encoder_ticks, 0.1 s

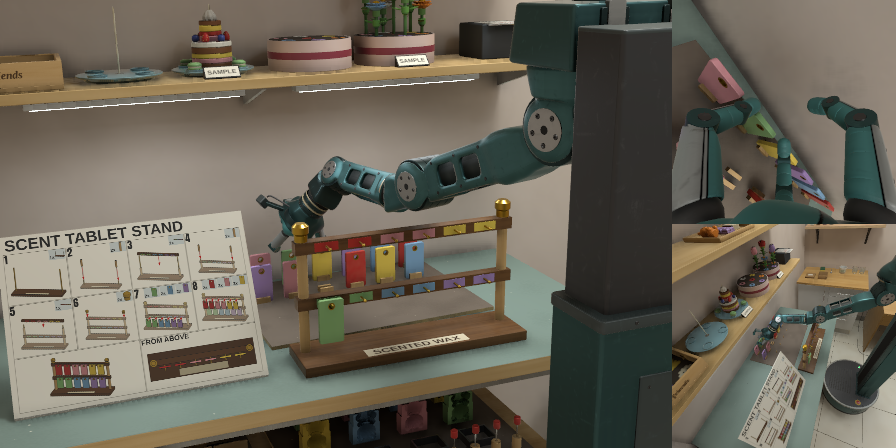R joints -16 60 30 32 -58 47, 796 225 119, 81 4 -59, 34 -85 41, 64, tips 0 -40 153, 35 20 153, -35 20 153. Torso joints 603. Base. Camera -935 697 667, 91 -31 -28, -33 -94 -3
1870,2731,2393,2411,1392,2578,64,0,-40,153,35,20,153,-35,20,153,603,0,0,2048

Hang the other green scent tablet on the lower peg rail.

1866,2734,2348,2422,1442,2553,63,0,-40,153,35,20,153,-35,20,153,603,0,0,2048
